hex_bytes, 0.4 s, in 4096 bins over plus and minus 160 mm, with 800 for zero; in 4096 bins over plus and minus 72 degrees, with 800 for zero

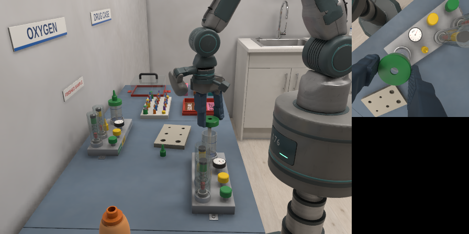R 78 373 821, 1 100 0, -82 0 -57, 57. Base. Camera 549, -1 40 92, 100 2 0

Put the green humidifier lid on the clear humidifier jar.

8007FF82B800800800768800800800
